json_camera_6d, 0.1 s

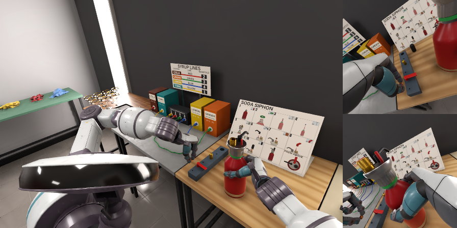R 278 233 807, -51 22 83, 75 -36 55, 85, tips 22 5 153, 30 110 154, 6 111 155. L 97 220 926, 12 89 43, -63 40 -66, 0, tips 21 -43 153, 24 -70 155, 9 -54 84. Base. Camera 1577, -11 -90 -43
{"right": {"position": [0.278, 0.233, 0.807], "rotation": [-0.427, -0.904, -0.017, 0.749, -0.364, 0.554], "gripper": 0.085, "thumb": [0.022, 0.005, 0.153], "index": [0.030, 0.110, 0.154], "middle": [0.006, 0.111, 0.155]}, "left": {"position": [0.097, 0.220, 0.926], "rotation": [0.768, 0.194, -0.611, -0.630, 0.403, -0.664], "gripper": 0.000, "thumb": [0.021, -0.043, 0.153], "index": [0.024, -0.070, 0.155], "middle": [0.009, -0.054, 0.084]}, "base": [0.000, 0.000, 0.000]}

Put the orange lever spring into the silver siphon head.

{"right": {"position": [0.278, 0.233, 0.807], "rotation": [-0.425, -0.905, -0.019, 0.749, -0.364, 0.553], "gripper": 0.070, "thumb": [0.023, 0.035, 0.151], "index": [0.029, 0.090, 0.154], "middle": [0.007, 0.099, 0.154]}, "left": {"position": [0.114, 0.185, 0.896], "rotation": [0.762, 0.201, -0.615, -0.638, 0.390, -0.664], "gripper": 0.000, "thumb": [0.022, -0.048, 0.152], "index": [0.025, -0.064, 0.153], "middle": [0.009, -0.054, 0.085]}, "base": [0.000, 0.000, 0.000]}
